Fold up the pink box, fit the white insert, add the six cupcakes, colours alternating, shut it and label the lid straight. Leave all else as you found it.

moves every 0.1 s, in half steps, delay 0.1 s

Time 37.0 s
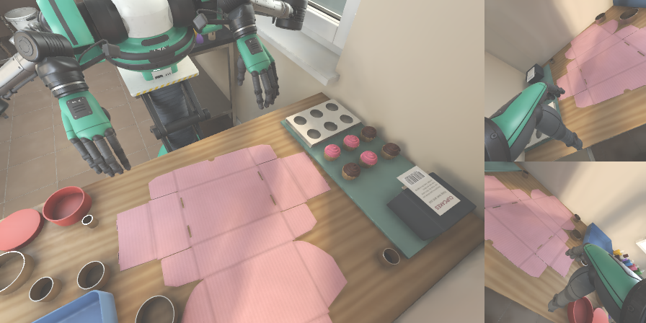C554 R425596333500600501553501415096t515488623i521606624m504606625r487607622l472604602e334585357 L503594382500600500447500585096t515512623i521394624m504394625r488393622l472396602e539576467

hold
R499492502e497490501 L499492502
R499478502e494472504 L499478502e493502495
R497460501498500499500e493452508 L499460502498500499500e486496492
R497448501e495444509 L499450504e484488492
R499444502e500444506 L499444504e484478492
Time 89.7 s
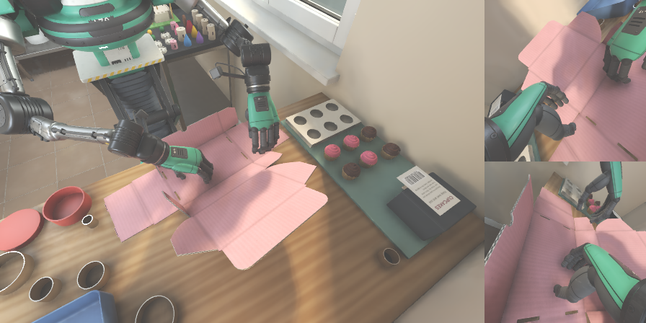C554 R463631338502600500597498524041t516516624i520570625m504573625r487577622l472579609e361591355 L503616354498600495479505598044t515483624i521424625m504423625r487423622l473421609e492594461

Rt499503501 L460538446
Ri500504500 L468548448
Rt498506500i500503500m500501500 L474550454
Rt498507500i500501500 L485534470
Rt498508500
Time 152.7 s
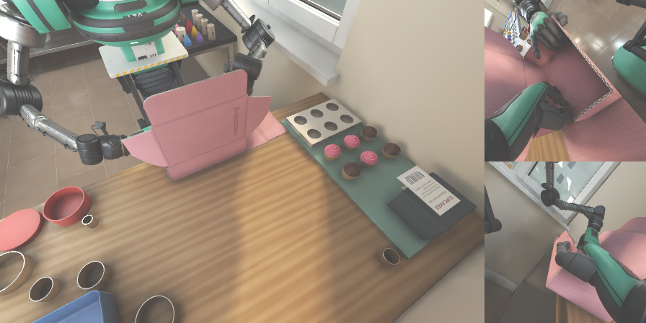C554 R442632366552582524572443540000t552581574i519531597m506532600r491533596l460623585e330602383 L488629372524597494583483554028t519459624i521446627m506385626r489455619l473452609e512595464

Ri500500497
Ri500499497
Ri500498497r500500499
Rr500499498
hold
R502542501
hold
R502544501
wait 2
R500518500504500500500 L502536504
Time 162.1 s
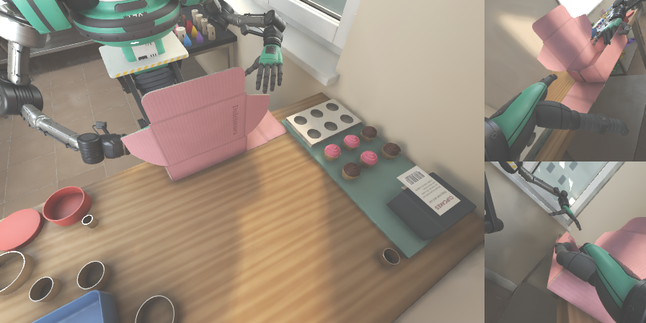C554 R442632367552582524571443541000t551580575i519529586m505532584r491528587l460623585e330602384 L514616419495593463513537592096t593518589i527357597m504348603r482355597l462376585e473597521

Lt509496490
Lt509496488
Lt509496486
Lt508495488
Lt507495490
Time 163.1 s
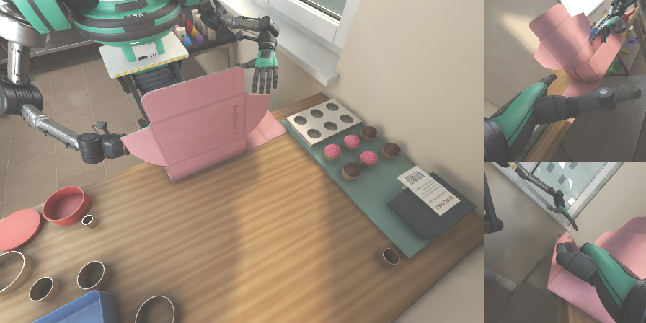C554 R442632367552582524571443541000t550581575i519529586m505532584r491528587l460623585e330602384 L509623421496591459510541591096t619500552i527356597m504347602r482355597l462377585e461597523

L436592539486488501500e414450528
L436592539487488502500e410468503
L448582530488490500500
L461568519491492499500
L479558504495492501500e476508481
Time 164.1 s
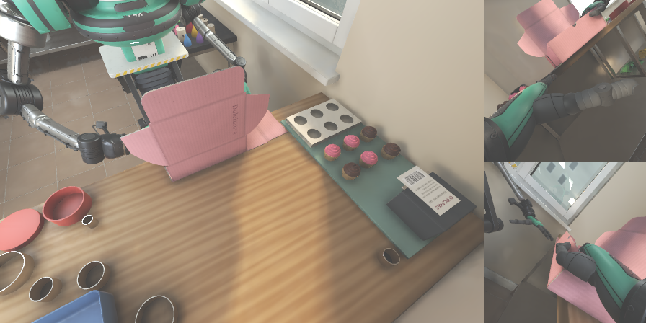C554 R442632367552582524571443541000t551580575i519529586m505532584r491528587l460623585e330602384 L492657428504583444495556583096t620499549i527356597m504347602r482355597l461377585e437592523

L518500466e544508505
hold
L502500497
hold
hold
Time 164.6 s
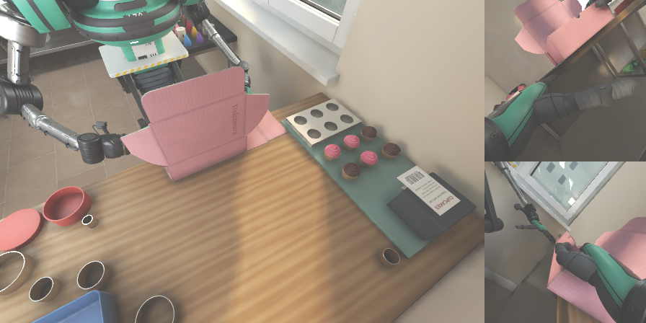C554 R442632367552582524571443541000t551580575i519529586m505532584r491528587l460623585e330601384 L495658422504583445494556583096t620499549i527356597m504347602r483355597l461377585e446594524

hold
R501532498 L515470495506510501500
L531440490512520500500
L536432482514528499500m501500500
L533442475512532500500m501498499
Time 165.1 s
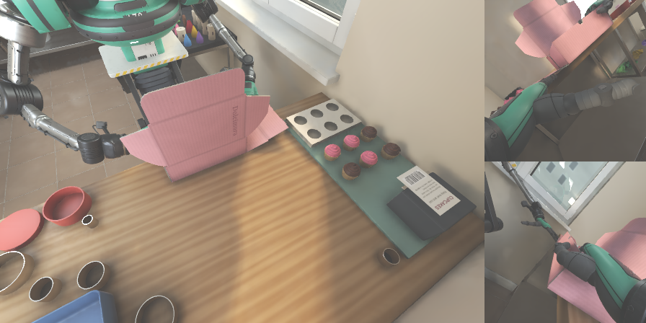C554 R442632367552582523571443541000t551580575i519530586m505532584r491528587l460623585e330602384 L499650422499586449502551586096t620499549i527356597m504348603r483355597l461377585e455591528

R498532499504500500500 L533450468510534499500m500498499
L530458464510536499500i500498497m499498497e609490480
L527466462507538500500i499496494e604494468
L524470463504538500500m499495493
L522472462505536499500i498492489m500495493
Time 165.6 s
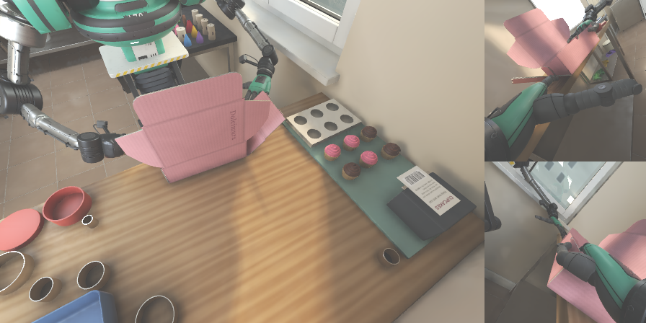C554 R442632366553582522572443540000t549581574i520530587m505532584r491528586l460623585e330602384 L505640415485590460532543584096t620499549i527360600m504348604r483355597l461377585e484587526

L519474460505536499500i499491489m500496495
L516480456504536498500i500495494
L514482453503536499500i502501502m500499499
L512484452503536499500i503504507m500501501
L512486452503536499500i503505506m501500500
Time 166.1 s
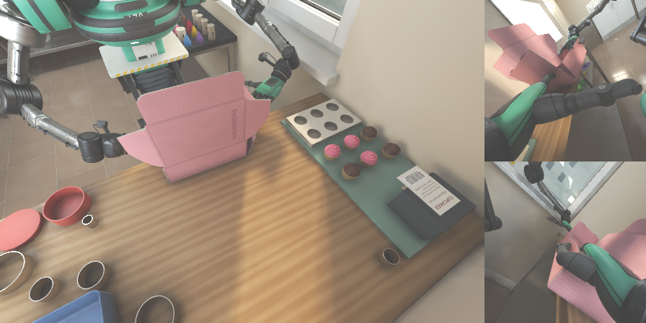C554 R442632366552582522572444541000t549581574i519530587m505532584r491528586l460623585e330601384 L509634405475592470559540570096t620499549i526355594m504344600r483355597l461377585e504587511

L511480453503536499500i501503503m501498497
L510470455503534499500i499500500
L511454462501526498500i499498498m501496494
L511442469501520498500m499496494
L501440475500516500500
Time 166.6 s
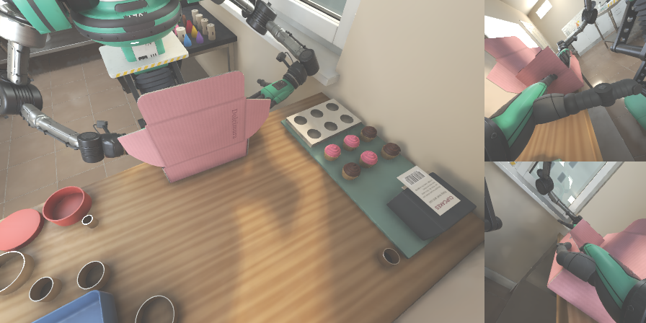C554 R442632366552582522572444541000t549581575i519530587m505532584r491528586l460623585e330601384 L512626396468593480577538551096t620499549i527357597m505344598r483355597l461377585e515588492

L488444472500512500500m498502502
L472460469500510500500m498506507
L462480466499506502500m499508510
L455508466498504503500m500506508
L454528471499500506500m501504505
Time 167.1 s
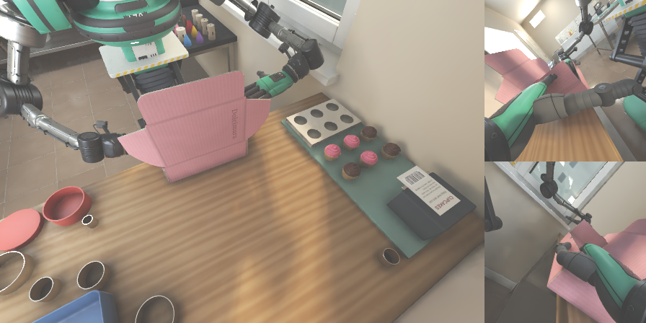C554 R442632366552582522572444541000t550581575i519530587m505532584r491528586l460623585e330601384 L506616389466592482582538543096t620499548i527357597m504351606r483355597l461377585e518588483

L458544473498500508500m502498498
L463548476496500507500m502493492
L477534484498500503500m502490488
L491514492m501492489
Lm499496493
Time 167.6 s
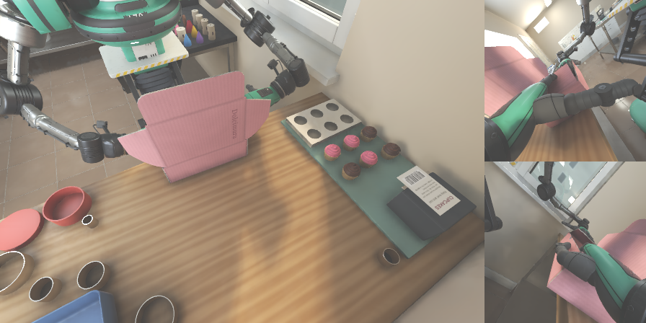C554 R442632366552582522572444541000t550580575i519530587m505532584r491528586l460623585e330602384 L497624384461590480580544542096t620499549i527356597m506343597r483355597l461377585e513594480

Li499500501m498501501
L499504495500500500500m499505506r500501501
L484508479498502503500i499502502m500505507
L469514466498504508500i499500500m500505507e491514472
L460516458497506510500i500497496m499505508r499501501e487516462
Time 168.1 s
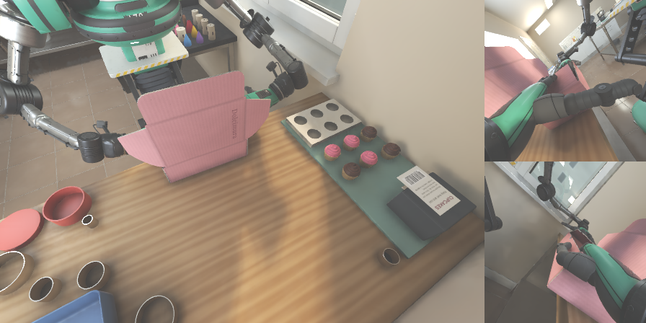C554 R442632366552582522572444541000t549581574i519530587m505532584r491528586l460623585e330601384 L494625382459588479579547540096t620499548i526357597m505345599r483356598l461377585e512595479

L462518459496506511500i500498496m499506508r499500500
L466518464496504511500i501500500m499507508
L471524471497502510500i500502502m499499498r501499499
L482526480495502509500m500495493
L488528488496500507500
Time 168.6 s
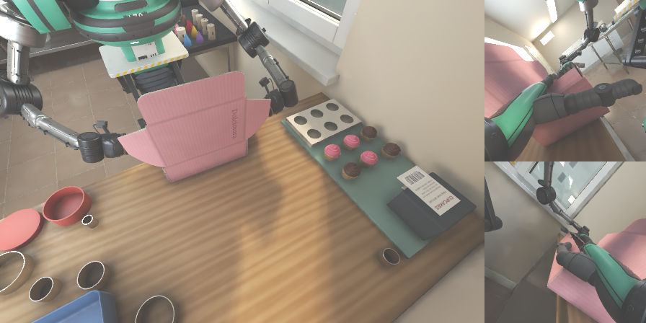C554 R442632366552582522572444541000t549581574i519530587m505532584r491528586l460623585e330601384 L485629374449583477575556535096t620499548i527356596m504350606r482355597l461377585e508600470

L495520493499500506500m501495493
Lm501495493
Lm502495493l498500499
L502504497501500498500m501495493l496499497
Lm500496494l495499498
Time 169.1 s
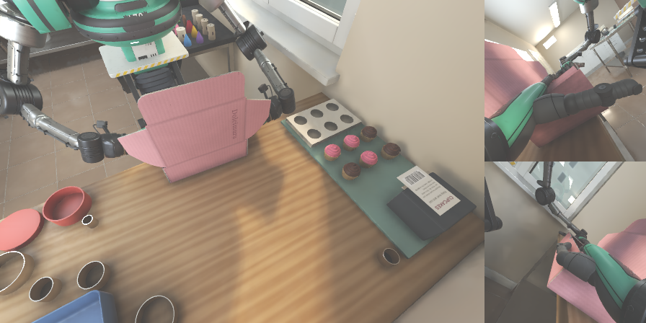C554 R442632366552582522572444541000t549581574i519530587m505532584r491528586l460623585e330601384 L484632373446580475573560533096t620499548i526356596m505346601r483355597l461376584e505602468

Lm499498497l496502501
Lm498495493l500504505
Li499506507m498499498r501507507l505504505
Li498505506m499510511r502513512l508504506
Li497505506m500513514r503513512l509504505
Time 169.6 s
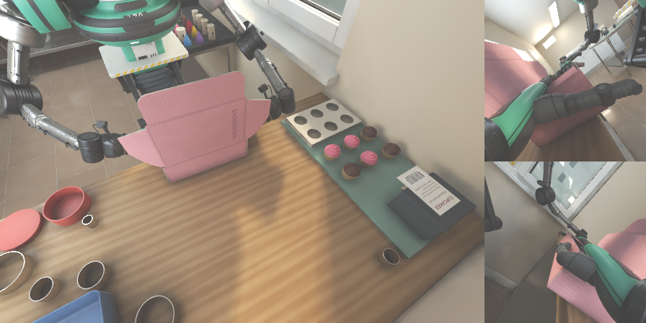C554 R442632366552582522572444541000t549581575i519530587m505532584r491528586l460623585e330601384 L484632373446581475573559533096t620499548i526360600m503343598r483359601l460377585e505601468

Li498513511m500514513r502514511
Li500514511m499515512r500515510l500499499
Li502514510m498516511r496516509l496497497
Li504516508m498516509r495517508l496497496
Li504516507m500517508r497517507
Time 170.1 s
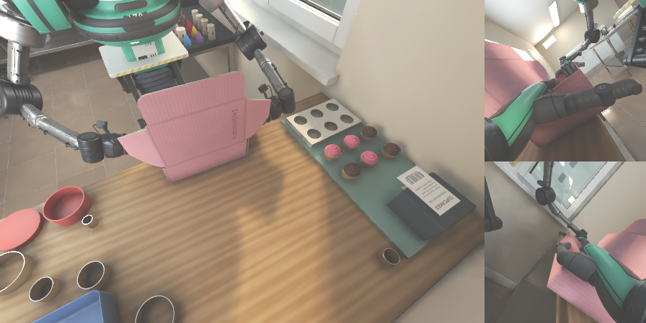C554 R442632366552582522572444541000t550581575i519530587m505532584r491528586l460623585e330601384 L484632373446581476574559533096t620499548i525377615m502369620r483380617l464378587e505601468

Li503516506m502517507r498517506l499499499
Li502517505m502518506r497518505
L504502498i502517504m501518504r497518504
Li500517503m500518503r499518503
Li498517501m500518501r503517502
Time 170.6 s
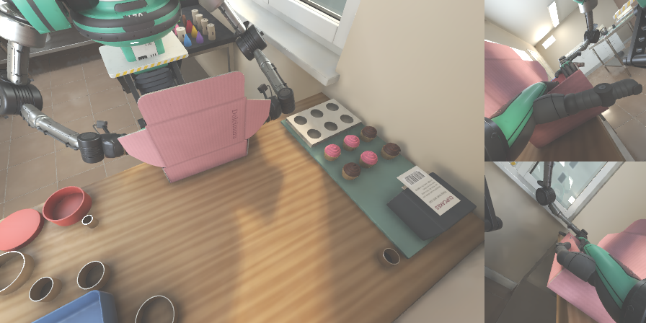C554 R442632366552582522572444541000t550581575i519530587m505532584r491528586l460623585e330601384 L483632373446581476574559533084t620499548i530403624m504398630r478402624l462377585e505601468

Li495515501m500514500r507513501
Li492513500m500499497r508506499
Li495508502m500513498r506503499
Li498513499m499516498r504503499
Li500516497m500517497
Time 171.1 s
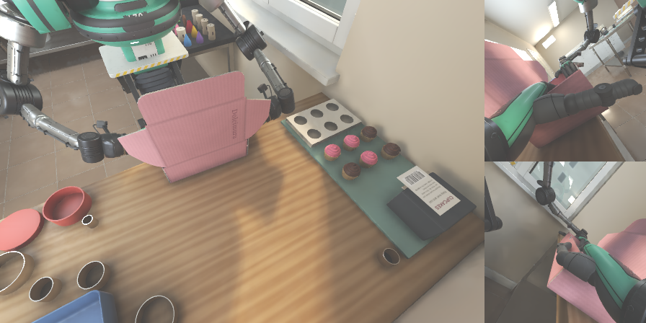C554 R442632366552582522572444541000t549581574i519530587m505532584r491528586l460623585e330601384 L483632373446581476574559533066t620499548i523419626m503417629r487416625l462377585e505601468

Li500514497m501517495
Lm502516494
Li500507499m502516494
Li500506499m501515493
Lm500514492
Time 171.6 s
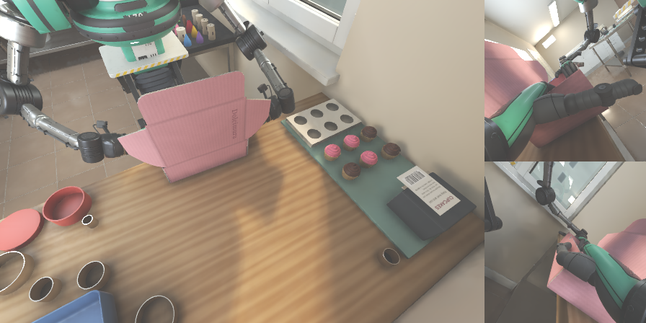C554 R442632366552582522572444541000t549581574i519530587m505532584r491528586l460623585e330601384 L483632373446581476574559533046t620499548i523436623m505441623r489418625l462377585e505601468

Lm500514491
Lm500513491
Lm500512490
Lm499510492
Li498507500m501511489r499506498
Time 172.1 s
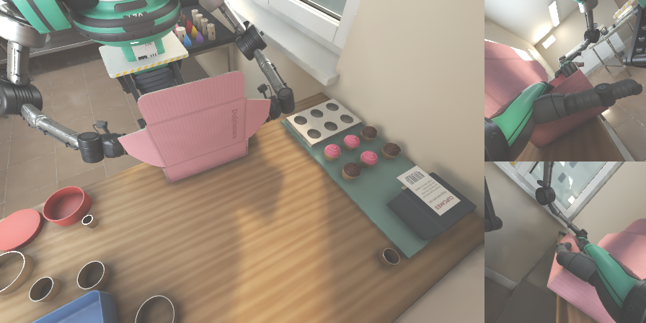C554 R442632366552582522572444541000t549581574i519530587m505532584r491528586l460623585e330601384 L483632373446581476574559533038t620499549i523439622m505455614r489418625l462377585e505601468

Li498515493m501511489r498517498
Li498515493m501511489r498517497
Li498514492r500516496
Li498513491r501515494
Li499512491r502515494
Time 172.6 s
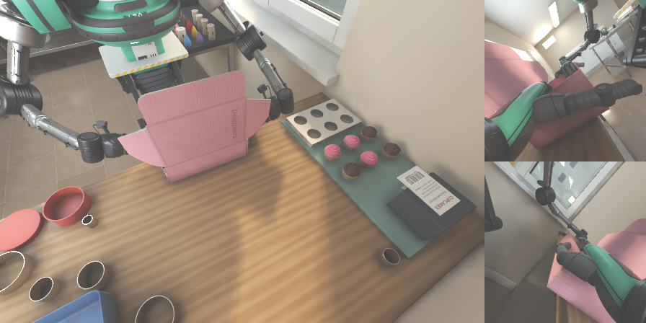C554 R442632366552582522572444541000t550581575i519530587m505532584r491528586l460623585e330601384 L483632373446581476574559533027t620499549i519457615m505457612r487439620l462377585e505602468

Li500512490m500510490r502514493
Li497511490r502513492
Li497511490r501512491
Li497511489m500509490r501512490
Lr500511489
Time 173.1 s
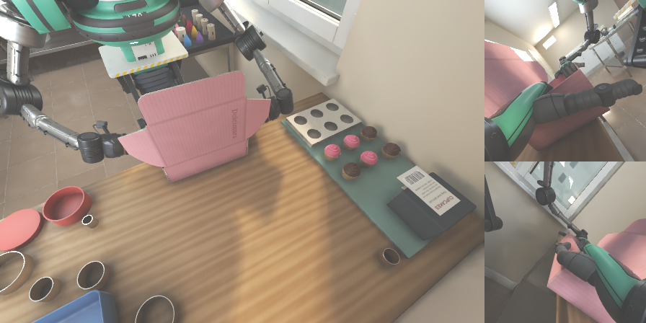C554 R442632366552582522572444541000t550580575i519530587m505532584r491528587l460623585e330601384 L482632373446580476573559533023t620499549i520462611m505461609r490461608l462377585e505602468

hold
hold
Li498507492m500506493r503509489l498500500
Li498508492m500506492
Li497508491m500507491
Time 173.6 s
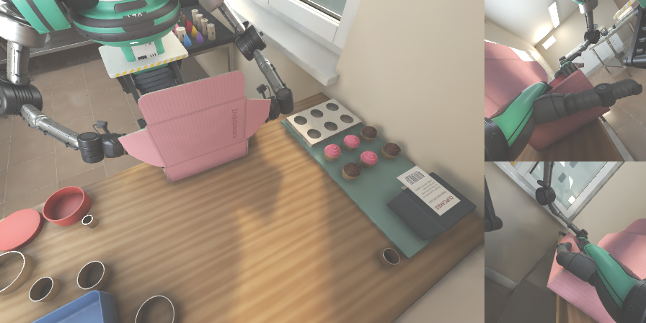C554 R442632366552583522572444541000t549581574i519530587m505532584r491528587l460623585e330601384 L482632373446581476573559533019t620499549i519466607m505465605r490466604l461377585e505602468

hold
Li497507491m500506491
Li497507491m500506491
hold
hold
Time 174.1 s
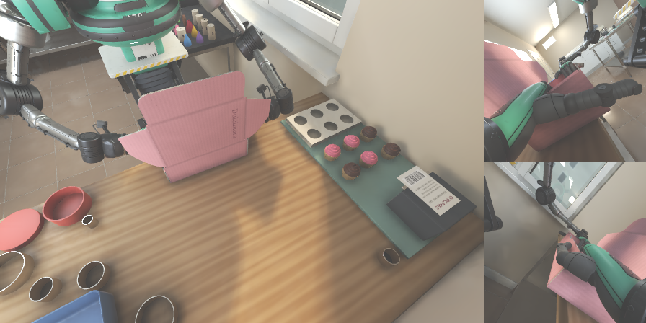C554 R442632366552583522572444541000t549581574i519530587m505532584r491528587l460623585e330601384 L482632373446581476574559533016t620499549i517469604m505468602r491468601l460377585e505602468

R497530501 L507498500
R497528501 L504494498502500501500
L505494499
L510494499i498505493m500504493r502504494
Li497505492m500505492r502505493
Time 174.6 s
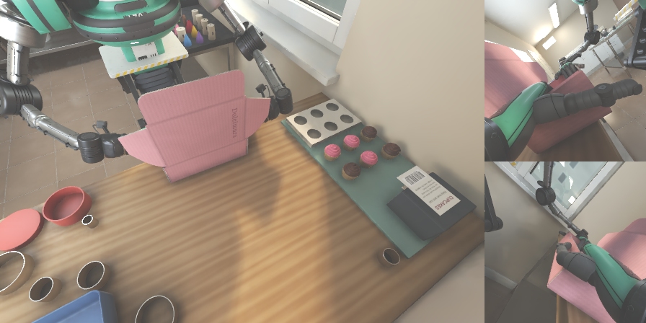C554 R442632366552582522572444541000t549581575i519530587m505532585r491528587l460623585e330601384 L481631373445580476573560533014t620499549i516471601m505470599r492470598l460377585e505602468

Li497506491m500505491r503505492
Li497506491m500505491r503505492
Lm500504493r503505492
Li499502495m500502495r501503494
Li504495501m501499496r498501494
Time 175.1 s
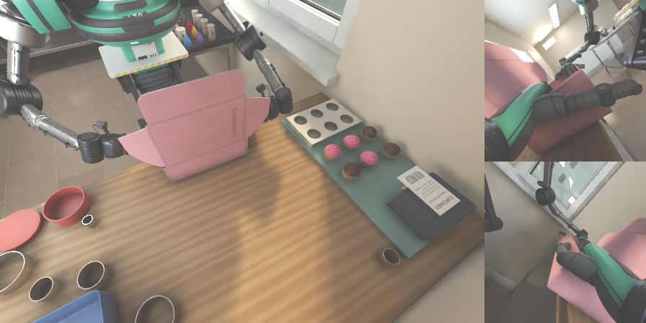C554 R442632366552582523571443541000t550581575i519530587m505532585r491528587l460623585e330601384 L481631373445580476573560533011t620499549i515474597m505473594r494473594l460377585e505602468

hold
Li503497499m501499495
Li501500496m500501494r499502495
Li500500495m500501493
Li500500495m500502494r499502495
Li500500495m500502495r499502495
Li500501494r498502495
hold
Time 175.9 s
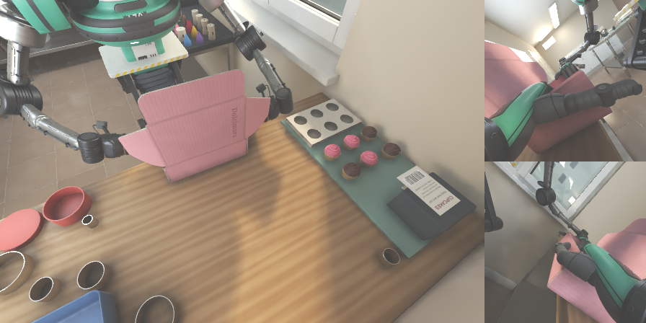C554 R442632366552582523571443541000t550580575i519530587m505532585r491528587l460623585e330601384 L481631373445580476573560533015t620499549i519469592m506469591r491472592l460377585e505602468

hold
Li500501494r499502496
Li500501493
Lr498501496
L508504498r498501496
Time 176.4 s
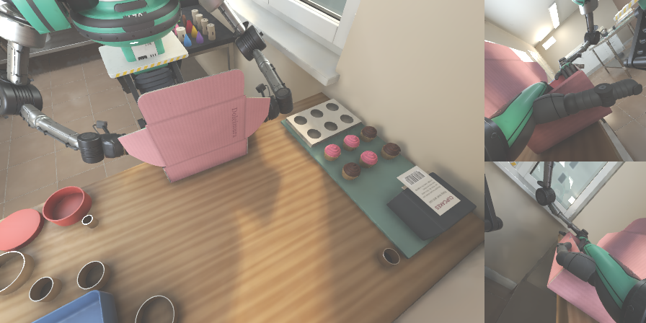C554 R442632366552582522571444541000t549581574i519530587m505532584r491528587l460623585e330601384 L481631373445580476573560533015t620499549i519468588m506470590r489472590l460377585e505602468

L502512497500500500500i500502496r498501496
L499524497
L501536498
L500540500
L502540501
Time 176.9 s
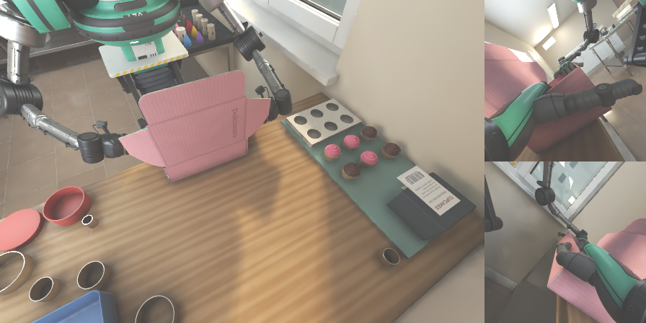C554 R442632366552582523572444541000t549581574i519530587m505532585r491528587l460623585e330601384 L481632372446580474574559532015t620499549i520469586m506471588r487472588l460377585e504602468

hold
L499538502506502506500
hold
R498522499 L500530500
R498514499503500499500 L502520501502500504500
R498504499 L503508499
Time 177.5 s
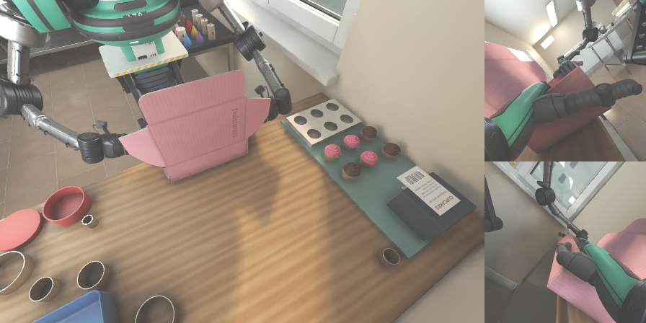C554 R442632366552582523572444541000t549581574i519530587m505532585r491528587l460623585e330602384 L481632372448581475575558532015t620499549i520468586m506470588r487471588l460377585e505602468

R497496498503502499500 L503498499501500503500
R507492481501500498500 L514492485
R523492458500498500500e534500469 L527492465499498502500
R535494440500496500500 L539494449499496502500
R537498433502496501500 L541496445500494500500
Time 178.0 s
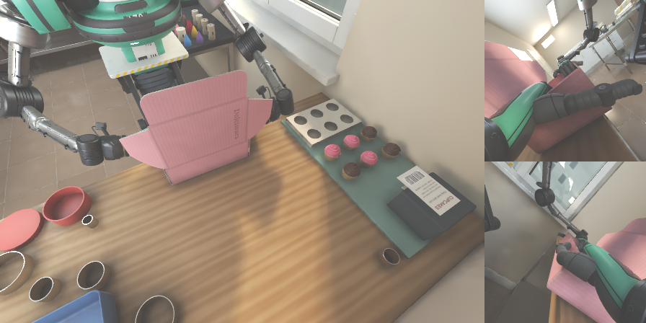C554 R444631362552582523571444542000t549581575i519530587m505532585r491528587l460623585e333602381 L484631369448581474575558532015t620499549i520469587m506470589r487472588l460377585e505602465

R538498434499494502500 L541494445500494500500
R537498436499494502500 L540494447500494500500
R536498435499496502500 L541494445500494500500
R536498435499496502500 L541496445501494498500i500501496m500501497r499501497
R528498449 L530496460m500501496r499500497
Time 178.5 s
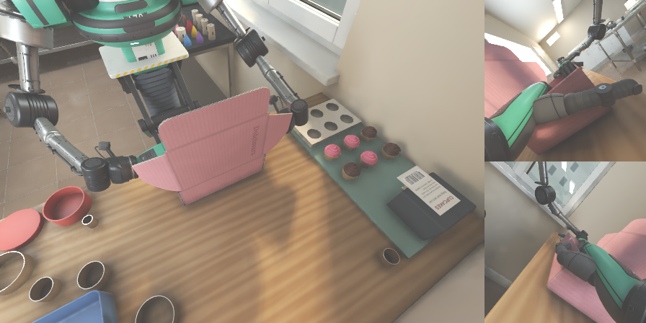C554 R454630346551582527568443545000t550581575i519530587m505531585r491527587l460623585e351601371 L493631354448581472572559536014t620499548i520469586m506471588r487472588l460377585e505597449

L517496482i500501495r499500496
Lm500500496
R496500500 Lm500500496
hold
L504500500500498500500
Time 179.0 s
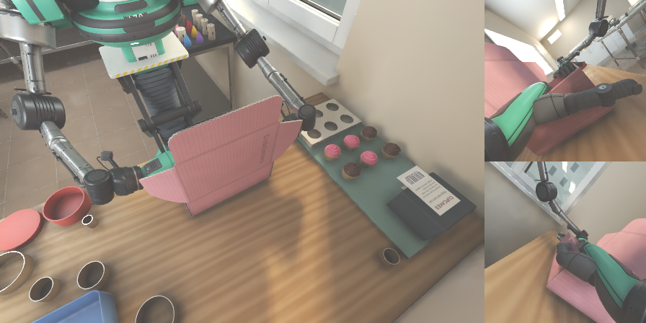C554 R458630340550582528568443546000t549581574i519530587m505531585r491528587l460623585e358600367 L497630349449581471572558537015t620499548i520469584m505470586r486471585l460377585e505594442

B503500499
L505498503 B510499498
B519498497
B527498495
B532498494
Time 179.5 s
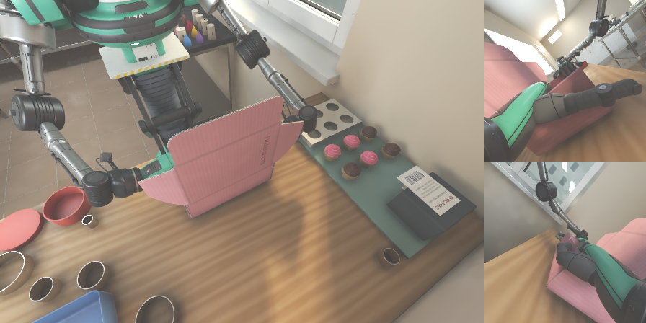C554 R459629337550582527568443546000t549581574i519530587m505531585r491528587l460623585e359600364 L498630346449581470572559537015t620499548i520469584m505470585r486471585l460377585e507594438

B532497494
Rm500499497 Lm500501497 B528497495
Rm500499496 Lr500500498 B522498496
R497496505500500500500 L497496505m500500496r499500497 B492501501
Rm500500496
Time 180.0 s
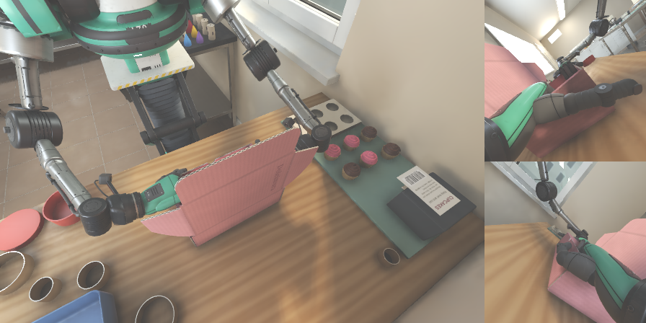C554 R464630321551582526569443545000t549581574i519529586m505531584r491528587l460623585e364600351 L503630329449581472573558536015t620499548i520469583m505470584r486472584l460377585e513594423

Rm500500496 Li500501498r500500498
Ri500500498m500500496 Li500500497m500500497r500500497
Li500500496
Lm500500497r499500498
Li500501497
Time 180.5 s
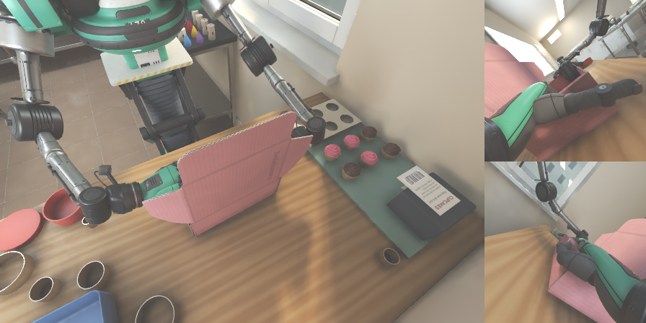C554 R462629327551582527569443545000t549581574i519529585m505532582r491527586l460623585e363600356 L501630334449581471573558536015t620499548i520469580m505469580r485471579l460377585e511594428

Ri500500498 Li500501497m500500496
Li500500496
Li500500496m500500496
R502502497500500500500 L502502497i500500496m500500497r500499499
Lm500500497
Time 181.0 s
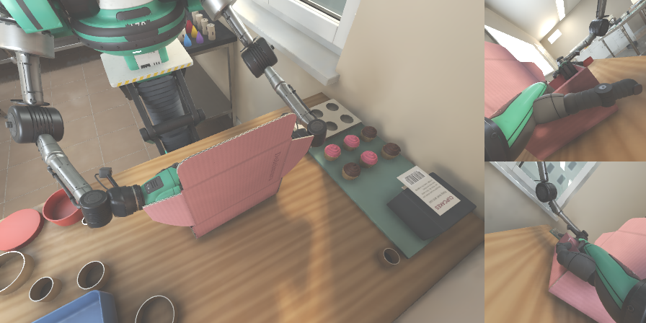C554 R463629326551582527568443546000t549581574i519530584m505533582r491528586l460623585e363600355 L501630334449581472573558536016t620499548i520468577m505469576r485471578l460377585e511594427

Li500500496m500499496
hold
Li500500496
R498502499 L502500501m500500498
R498508499 L502506501i500500496m500500498
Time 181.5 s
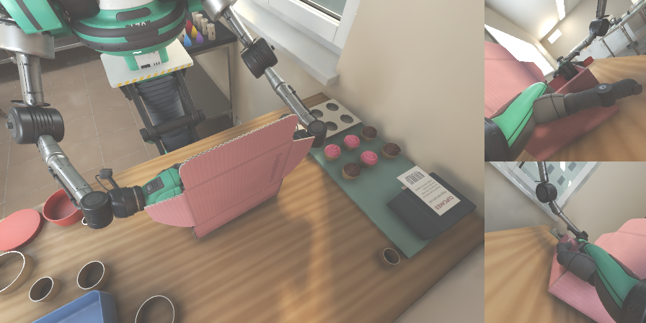C554 R463629326551582527568442546000t549582574i519530584m505533582r491527586l460623585e363600355 L501630334449581472573558536017t620499548i520468574m505467572r485471577l460377585e511594427

R498510499m500499497 L502508501
R498512499m500500496 L502510501
R498510499 L503510502
Rm500500495 L503510502
Ri500499498 Li500501499
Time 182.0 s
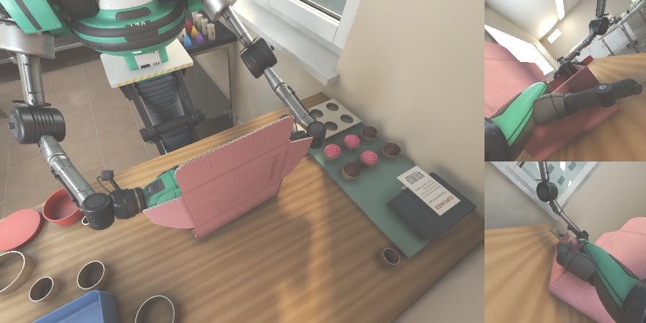C554 R463631326551581527568442546000t548582574i519530584m505533581r491527586l460623585e364600355 L500631333450582471573558536018t620499548i520467572m505467571r485471577l460377585e511594427

hold
L503506504
hold
hold
Rt516494507i500500506m500502509r499506510
Rt530483509i501505509m500505511r499507511
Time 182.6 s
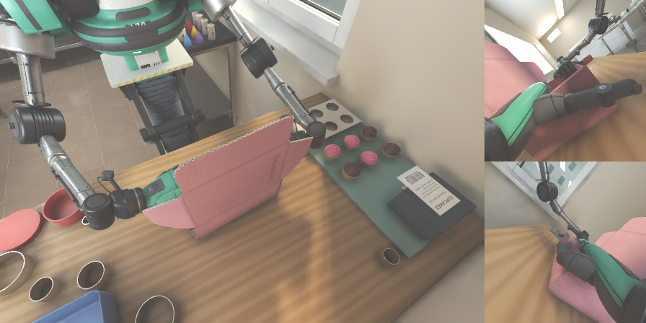C554 R463631326551581527568442546000t549581575i519530584m505534580r491527586l460623585e364600355 L501631333450582471574557536017t620499548i520467572m505467571r485471577l460377585e511594427

Rt532480506i501507511m500505511r499508511
Rt528477501i501508511m500507511r499509511
Rt527470496i500509510m500508510r499510510
Rt523469493i500510509m500509510r500511509
Rt517471492i501511509m500510510r500512509
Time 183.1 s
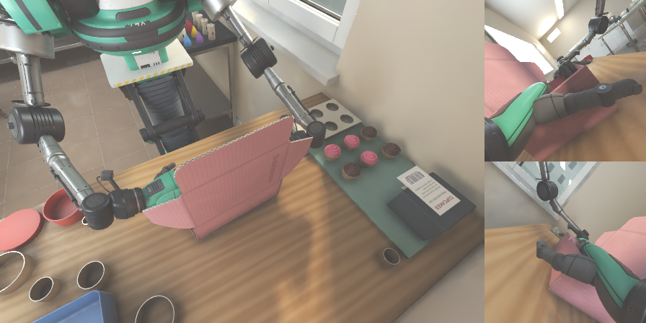C554 R463631326551582527568443546000t597546581i520541602m505544599r489542605l460623585e364600355 L501631333450582471574557536017t620499548i520467572m505467571r485471577l460377585e511594427

Rt510477492i501511508m500511509r499513508
Rt506486495i499512508m499511509r499514507
Ri499513507m499512508r499514506
Ri500512506m499513507r499515505
Ri500509504m500513506r499515504
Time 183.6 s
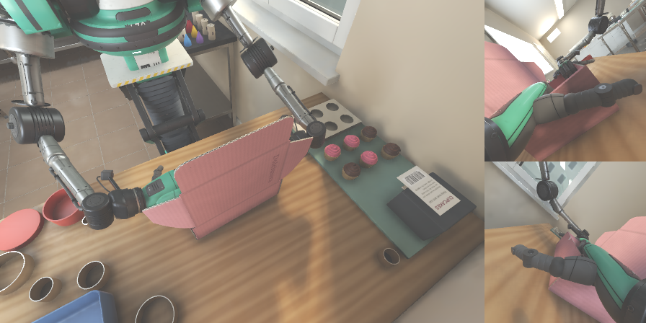C554 R463631326551582527568443546028t611518572i520560615m504562615r488564618l460623585e363600355 L501631333450582471574557536017t620499548i520467572m505467571r485471577l460377585e511594427

Rt500499499i501506504m500510505r499515503 Li500502504m500501507r504498508
Ri500504503m500507504 Li501501506m500497511r504495511
Ri500504503m500505504 Li501497510m500497511r503494511
Ri500505503m500505504r500501500 Li501496510m500496511r501493511
Ri500505502m500505503 Li501495510m500495511r500492510
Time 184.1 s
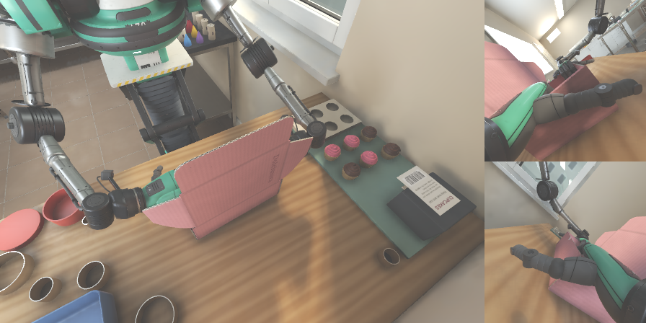C554 R463631326551582527568443546041t612517571i521570621m504576623r487581622l460623585e364600355 L501631333450582471574557536019t620499548i521466581m505465583r489465589l460377585e511594427

Ri500505502m500503502 Li500494510m500494511r500491510
Ri500504502 Li500493510m500493511r500490509
Ri500504502 Li500492509m500492510r500489509
Ri500504502 Li500491509m500491510r499489508
Li499491508m499490509r499488507
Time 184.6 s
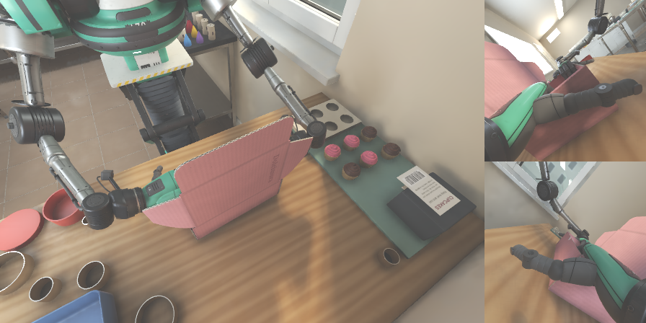C554 R463631326551582527568443546047t612517571i521578625m504580625r487581622l460623585e364600355 L501631333450582471574557536029t620499548i522456597m505454601r489450605l460377585e511594427

Ri500501500 Li500490508m500489509r499487507
Li500491507m500488508r500487506
Li500493506m500487507r500488505
R501496498 L499502502i500495504m499487506r500490504
R503466499 L499472502i500497504m499489505r500493503
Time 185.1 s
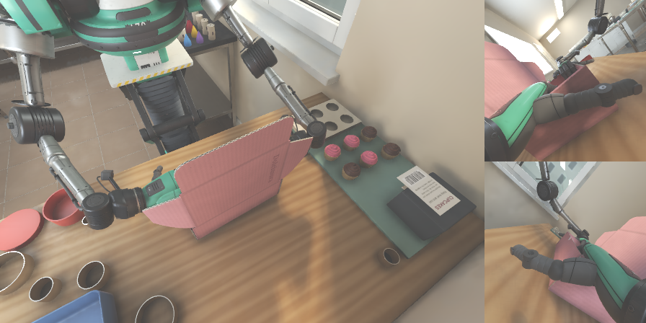C554 R463631326551582527568443546048t612517571i521580625m504580625r487581622l460623585e364600355 L501631333450582471574557536046t620499548i521442609m505436615r488430616l460377585e511594427

R502432501 L500438500i500497504m500493504r500495503
R489412499 L507414508i500497504m500495504r500495503
R474412497 L514412519i500497503m500496503r499495503
R464420494501504503500 L521420528500498500500i500497503m500496503r499496502
R458430488500508504500 L524432532504494497500i500497503m500496503
